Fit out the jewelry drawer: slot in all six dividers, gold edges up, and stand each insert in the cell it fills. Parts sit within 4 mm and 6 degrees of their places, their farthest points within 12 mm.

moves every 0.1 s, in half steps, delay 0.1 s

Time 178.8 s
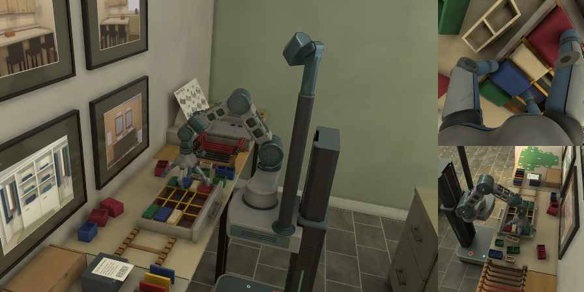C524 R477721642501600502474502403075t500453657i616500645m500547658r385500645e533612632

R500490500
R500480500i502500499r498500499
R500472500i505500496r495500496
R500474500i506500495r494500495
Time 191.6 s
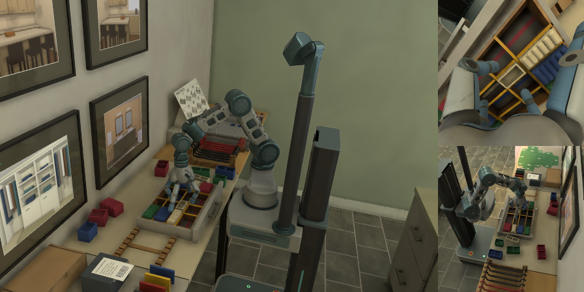C524 R478715593506600492403508525071t500455657i629500633m500545657r407500658e531610617

Rr513500504
Ri499500501r519500505
R498500500500498500500r519500504
R496500500r519500503
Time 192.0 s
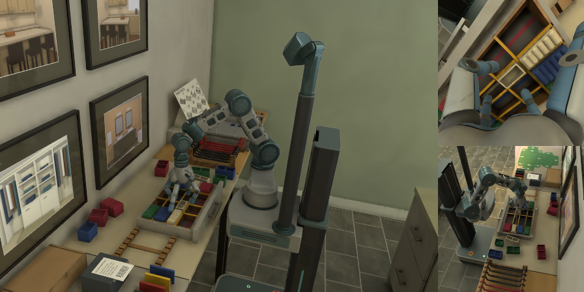C524 R478715593506600492403508525071t500455657i629500633m500545657r422500664e531610617

R492500498500496500500i498500502r519500502
R488500499500494502500i498500502r519500501
R480498499502490502500r519500500
R472498499502488502500r519500499
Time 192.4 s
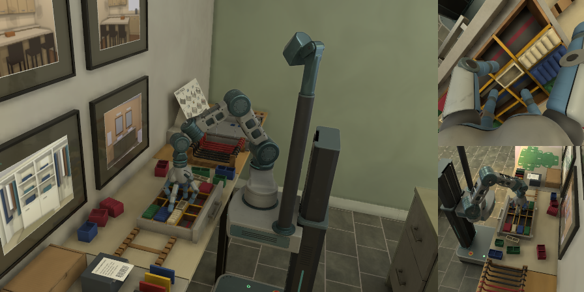C524 R477715593505600492403507522071t500455657i627500635m500545657r445500667e529610617

R462500500502482504500r519500498e476516493
R450500501502478506500r519500497e472518494
R442500499502474506500r518500496e466516494
R432500498502470506500r518500495e456518492
